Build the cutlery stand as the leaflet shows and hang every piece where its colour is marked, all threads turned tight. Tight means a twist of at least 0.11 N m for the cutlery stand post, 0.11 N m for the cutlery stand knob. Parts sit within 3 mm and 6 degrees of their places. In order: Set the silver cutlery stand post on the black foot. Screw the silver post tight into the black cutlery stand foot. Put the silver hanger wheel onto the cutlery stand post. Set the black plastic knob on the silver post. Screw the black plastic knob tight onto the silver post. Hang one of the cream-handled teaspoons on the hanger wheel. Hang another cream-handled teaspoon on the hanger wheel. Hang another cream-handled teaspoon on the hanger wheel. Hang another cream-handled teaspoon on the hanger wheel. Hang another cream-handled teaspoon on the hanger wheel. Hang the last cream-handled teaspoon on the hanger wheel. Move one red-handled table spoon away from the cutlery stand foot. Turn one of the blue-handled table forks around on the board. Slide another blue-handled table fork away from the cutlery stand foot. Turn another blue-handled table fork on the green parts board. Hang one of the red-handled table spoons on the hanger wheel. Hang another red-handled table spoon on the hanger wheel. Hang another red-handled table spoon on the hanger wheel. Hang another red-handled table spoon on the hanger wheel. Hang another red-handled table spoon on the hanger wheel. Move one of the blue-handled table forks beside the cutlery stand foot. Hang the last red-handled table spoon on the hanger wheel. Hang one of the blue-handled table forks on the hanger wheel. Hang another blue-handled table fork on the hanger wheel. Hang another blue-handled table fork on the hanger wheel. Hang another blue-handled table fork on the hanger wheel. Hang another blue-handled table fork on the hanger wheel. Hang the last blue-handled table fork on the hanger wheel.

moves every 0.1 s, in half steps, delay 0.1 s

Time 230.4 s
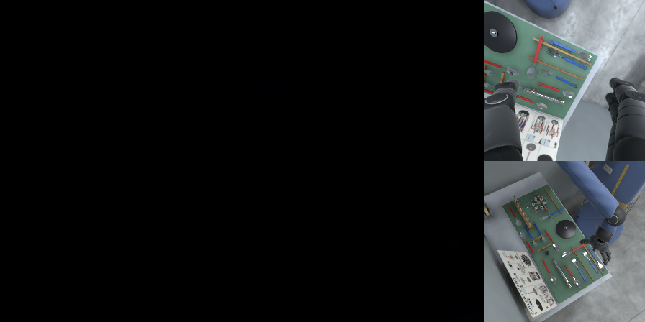C527 R441555394500600500402500480152t500408677i515590678m485590678e549446384

R498498498
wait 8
Rt500501500i500499500m500499500
R498496496t500509500i500491500m500491500
R498492496t500512500i500488500m500488500
Rt500511499i500489499m500489499
Rt500508499i500490499m500490499
Rt500507500i500489500m500489500
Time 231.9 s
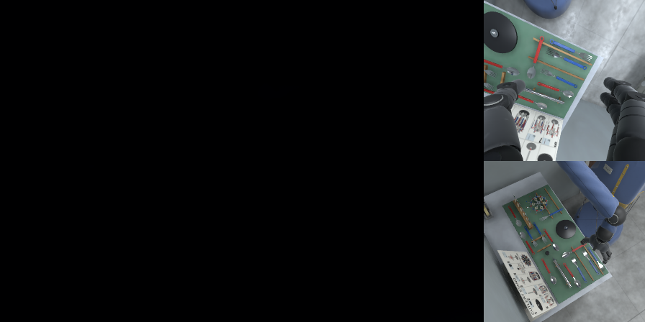C527 R441554394500600500402500480136t500420677i515578678m485578678e549445383

Rt500506500i500488500m500488500
Rt500506500i500488500m500488500
Rt500507500i500488500m500488500
Rt500508500i500488500m500488500
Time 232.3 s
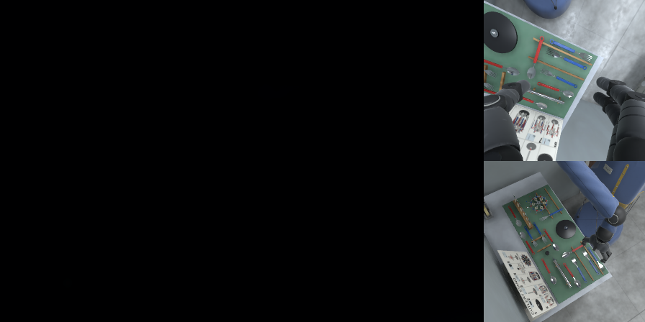C527 R441554394500600500402500480114t500428677i515564678m485564678e549445383

R498496496t500508500i500488500m500488500
Rt500509500i500488500m500488500
Rt500509500i500488500m500488500
Rt500510500i500488500m500488500
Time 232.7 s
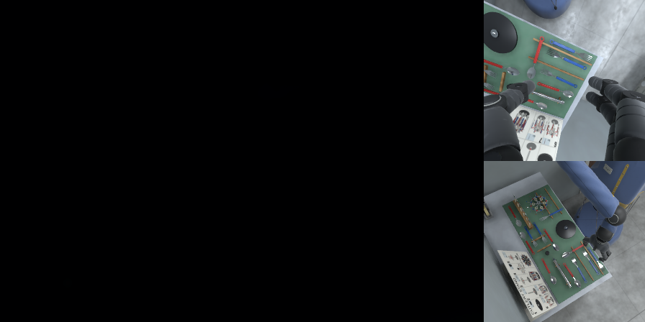C527 R441554394500600500402500480090t500438677i515550678m485550678e549445383

Rt500510500i500488500m500488500
Rt500510500i500488500m500488500
Rt500512500i500488500m500488500
Rt500512500i500495500m500495500
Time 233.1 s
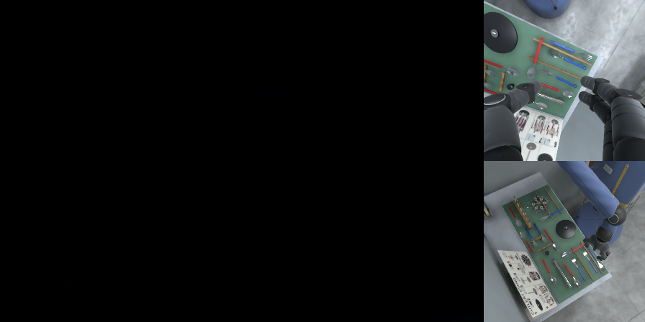C527 R441554394500600500402500480064t500450677i515536678m485536678e549445383

Rt500512500i500495500m500495500
Rt500512500
Rt500503499i500497499m500497499
Rt500512496i500489497m500489497
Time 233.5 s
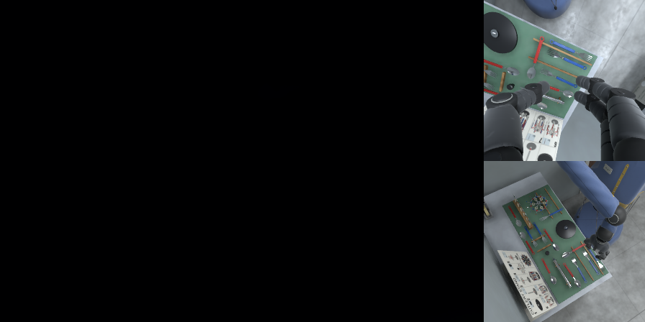C527 R441554394500600500402500480042t500464677i515529678m485529678e549445383

Rt500502500i500499500m500499500
R498492498t500511498i500494499m500494499
R498486498t500500502i500505502m500505502e496490502
R498478496i500504501m500504501e496482502
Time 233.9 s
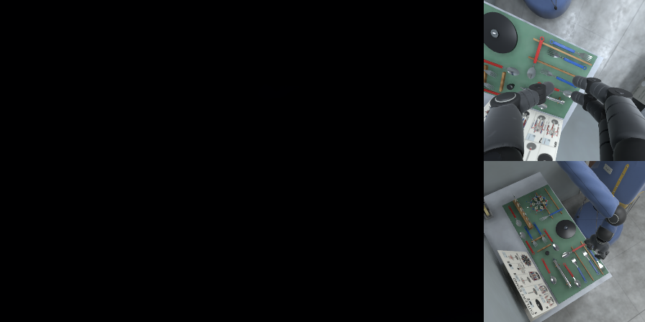C527 R441554394500600500402500480029t500472675i515523677m485523677e549445383

R498472496e496476504
R498466498e496472504
R498458498t500499500e498462502
R498452496e498460500
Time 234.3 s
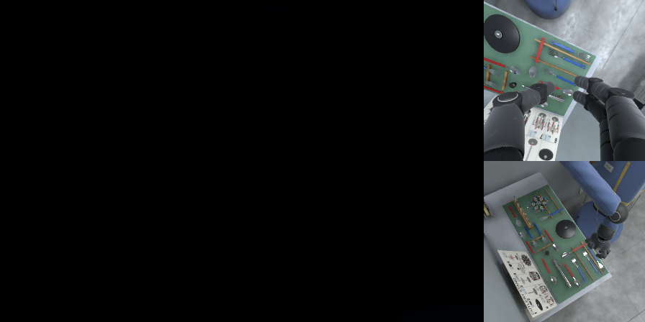C527 R441548394500600500402500480033t500472677i515527678m485527678e549439383

R498446496e498458498
R498450498e498460500
R498454498e498460502
R498458498e496464504
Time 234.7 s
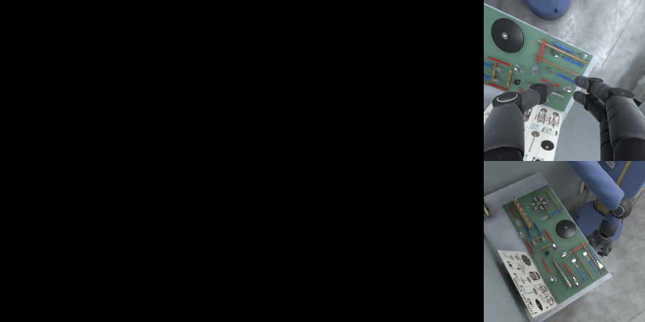C527 R441537393500600500402500480034t500471676i515527678m485527678e549429383

R498458498e496464502
R498456498e498462502
R498456498e498462502
R498458498e498464502
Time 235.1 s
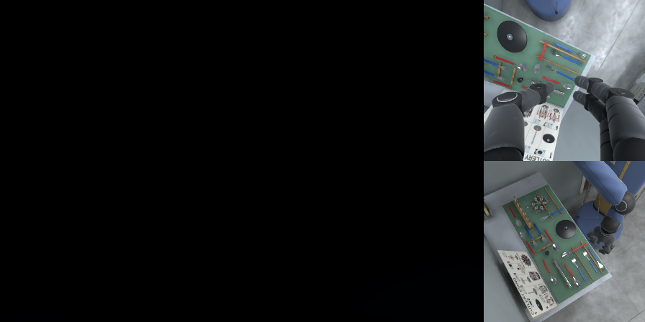C527 R441528394500600500402500480034t500471676i515527678m485527678e549420383

R498462496e496466502
R498460496e496466502
R498460498e498466504
R498456498e498462502
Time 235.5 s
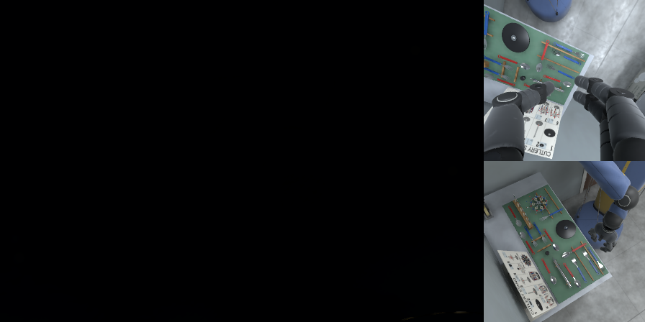C527 R441520393500600500402500480034t500471676i515527678m485527678e549412383

R498456498e498462502
R498460496e496464502
R498460496e496464504
R498456498e498462502
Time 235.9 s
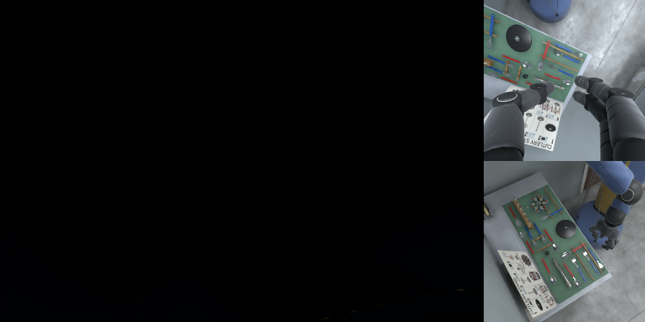C527 R441511394500600500402500480034t500471676i515527678m485527678e549403383

R498456498e498462502
R498456496e498462502
R498456496e498462502
R498458498e496464504
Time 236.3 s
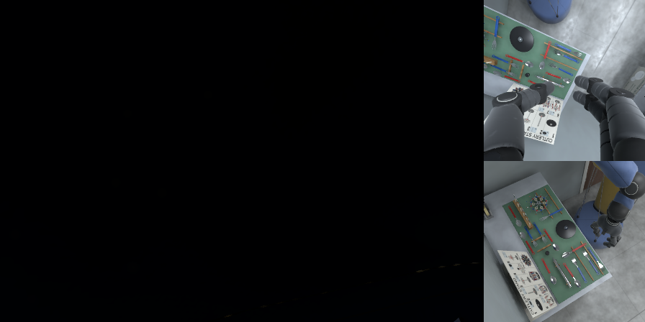C527 R441502394500600500402500480034t500471676i515527678m485527678e549393383

R498454498e496462502
R498456496e498462502
R498456496e498462502
R498458496e496462502
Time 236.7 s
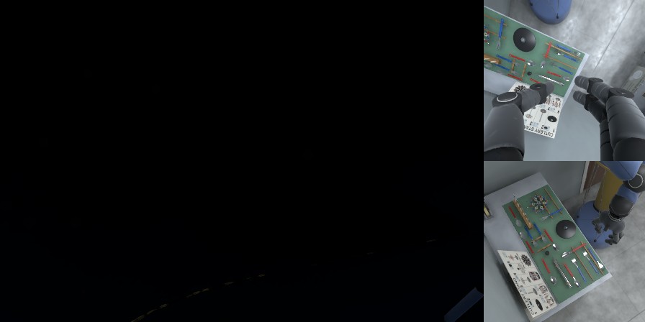C527 R441492394500600500402500480034t500471676i515527678m485527678e549384383

R498458498e496462502
R498456498e496464502
R498458496e498466502
R498462496e498466502
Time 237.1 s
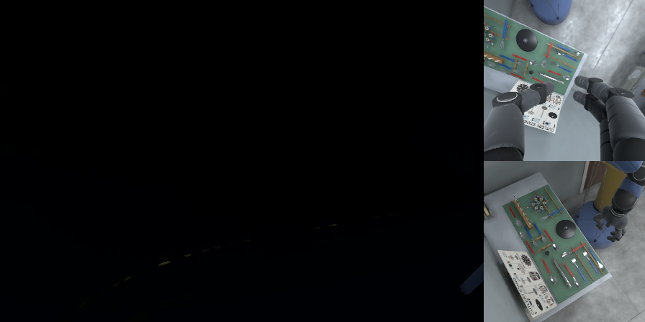C527 R441483394500600500402500480034t500471676i515527678m485527678e549375383

R498462496e496466504
R498456498e496462504
R498454498e496460502
R498456496e496462502
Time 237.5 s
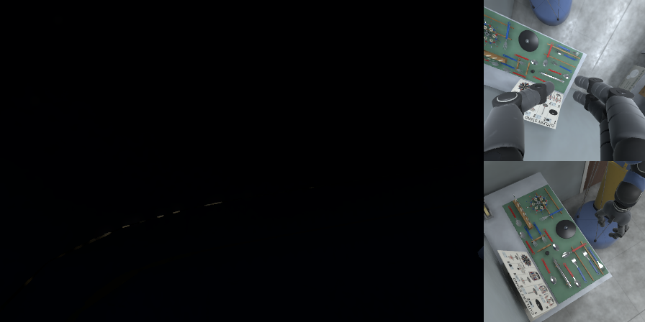C527 R441475394500600500402500480034t500471676i515527678m485527678e549367383

R498462496e496466504
R498470496e496470506
R498476496e496478506
R498484496e496488504
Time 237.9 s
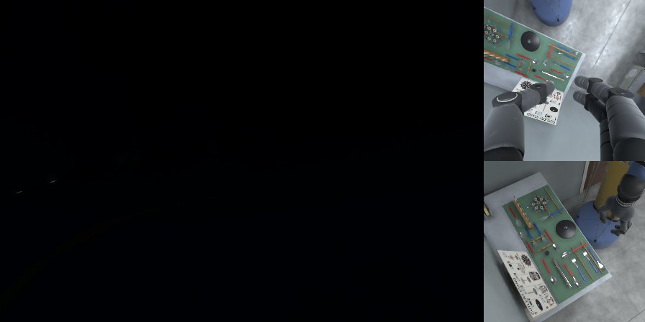C527 R441467394500600500402500480034t500471676i515527678m485527678e549358383

R498490498
hold
R498496496
hold
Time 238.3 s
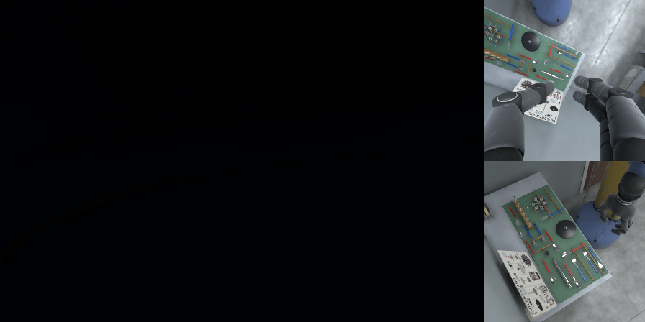C527 R441465394500600500402500480034t500471676i515527678m485527678e549356383

hold
hold
B500503499
B500510496
B501518491
